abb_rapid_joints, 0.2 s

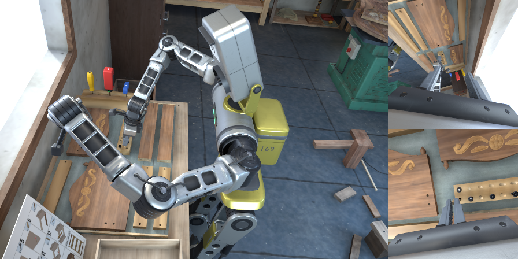R joints 94 45 -123 110 -113 55 -110, 440 -197 95, 24 2 -97, 7 -100 0, 6. L joints 102 37 -72 71 -65 89 -74, 533 132 459, 11 -58 -81, 88 -32 35, 60. Torso joints 463. Base. Camera 282 883 1166, -9 -74 -67, -99 2 11
T_ROB_R: MoveAbsJ [94.1,45.2,-123.1,110.1,-113.1,55.0,-110.0], vmax, fine, tool0;
T_ROB_R: g_MoveTo 6.3;
T_ROB_L: MoveAbsJ [102.4,37.2,-72.1,71.4,-64.7,89.3,-73.5], vmax, fine, tool0;
T_ROB_L: g_MoveTo 60.4;
Set_torso [462.6];
Set_base [0.0,0.0,0.0];

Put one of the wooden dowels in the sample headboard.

T_ROB_R: MoveAbsJ [94.3,39.3,-121.3,107.0,-108.8,53.8,-120.7], vmax, fine, tool0;
T_ROB_R: g_MoveTo 0.0;
T_ROB_L: MoveAbsJ [102.4,37.2,-72.1,71.4,-64.8,89.3,-73.5], vmax, fine, tool0;
Set_base [0.2,0.0,0.0];
